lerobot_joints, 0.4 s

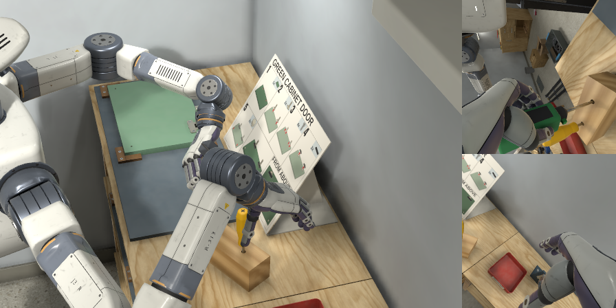R joints 9 83 28 115 84 -92 22, 435 -449 345, 0 0 -100, 100 0 0, 96, tips 15 -12 123, 21 106 124, 4 106 125, -13 107 122, -28 104 102. L joints 87 11 -89 76 138 -70 -141, 479 -146 206, 10 -73 -68, 99 5 9, 36, tips 18 -20 124, 20 -72 126, 4 -69 125, -12 -67 121, -28 -65 109. Torso joints 700. Base. Camera -156 -1297 1328, 40 68 -61, 86 -51 0
{"right_j1.pos": 8.9, "right_j2.pos": 82.9, "right_j3.pos": 27.5, "right_j4.pos": 115.2, "right_j5.pos": 84.0, "right_j6.pos": -92.0, "right_j7.pos": 21.8, "right_grip.pos": 100, "right_thumb_x.pos": 14.9, "right_thumb_y.pos": -12.0, "right_thumb_z.pos": 123.1, "right_index_x.pos": 21.1, "right_index_y.pos": 105.6, "right_index_z.pos": 124.2, "right_middle_x.pos": 3.9, "right_middle_y.pos": 106.3, "right_middle_z.pos": 125.3, "right_ring_x.pos": -12.6, "right_ring_y.pos": 106.7, "right_ring_z.pos": 121.6, "right_little_x.pos": -28.2, "right_little_y.pos": 104.4, "right_little_z.pos": 102.2, "left_j1.pos": 87.1, "left_j2.pos": 11.2, "left_j3.pos": -89.4, "left_j4.pos": 75.8, "left_j5.pos": 138.0, "left_j6.pos": -70.3, "left_j7.pos": -140.7, "left_grip.pos": 37, "left_thumb_x.pos": 18.3, "left_thumb_y.pos": -19.9, "left_thumb_z.pos": 124.2, "left_index_x.pos": 19.7, "left_index_y.pos": -71.8, "left_index_z.pos": 125.6, "left_middle_x.pos": 3.5, "left_middle_y.pos": -69.5, "left_middle_z.pos": 125.3, "left_ring_x.pos": -12.4, "left_ring_y.pos": -67.1, "left_ring_z.pos": 121.5, "left_little_x.pos": -27.5, "left_little_y.pos": -65.2, "left_little_z.pos": 109.0, "t1.pos": 700.0, "forward.pos": 0.0, "left.pos": 0.0, "turn_left.pos": 0.0}

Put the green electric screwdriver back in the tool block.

{"right_j1.pos": 8.9, "right_j2.pos": 82.9, "right_j3.pos": 27.5, "right_j4.pos": 115.2, "right_j5.pos": 84.0, "right_j6.pos": -92.0, "right_j7.pos": 21.8, "right_grip.pos": 100, "right_thumb_x.pos": 14.9, "right_thumb_y.pos": -12.0, "right_thumb_z.pos": 123.1, "right_index_x.pos": 21.1, "right_index_y.pos": 105.6, "right_index_z.pos": 124.3, "right_middle_x.pos": 3.9, "right_middle_y.pos": 106.3, "right_middle_z.pos": 125.3, "right_ring_x.pos": -12.6, "right_ring_y.pos": 106.7, "right_ring_z.pos": 121.6, "right_little_x.pos": -28.2, "right_little_y.pos": 104.3, "right_little_z.pos": 102.2, "left_j1.pos": 84.1, "left_j2.pos": 11.1, "left_j3.pos": -91.6, "left_j4.pos": 75.3, "left_j5.pos": 136.9, "left_j6.pos": -68.2, "left_j7.pos": -143.7, "left_grip.pos": 22, "left_thumb_x.pos": 16.8, "left_thumb_y.pos": -51.9, "left_thumb_z.pos": 114.2, "left_index_x.pos": 20.6, "left_index_y.pos": -52.9, "left_index_z.pos": 120.9, "left_middle_x.pos": 4.2, "left_middle_y.pos": -60.5, "left_middle_z.pos": 122.6, "left_ring_x.pos": -12.1, "left_ring_y.pos": -63.3, "left_ring_z.pos": 120.4, "left_little_x.pos": -27.8, "left_little_y.pos": -65.0, "left_little_z.pos": 108.9, "t1.pos": 699.7, "forward.pos": 0.0, "left.pos": -0.1, "turn_left.pos": 0.0}
